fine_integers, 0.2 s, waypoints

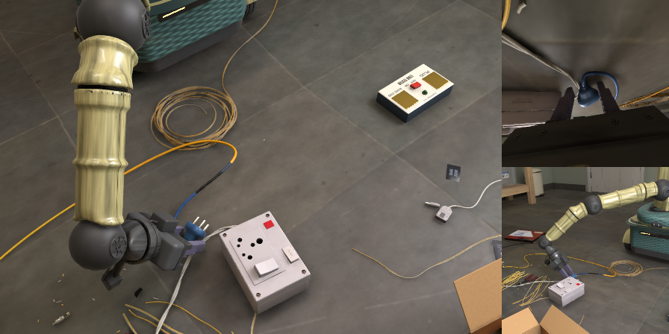R 529 -288 24, -12 59 -80, -96 -27 -5, 41. Camera 950 -416 776, -51 33 -79, 59 80 -4
52851,-28780,2392,-21166,15672,6614,4066

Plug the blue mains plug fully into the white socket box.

52878,-28796,2452,-21251,15609,6607,677
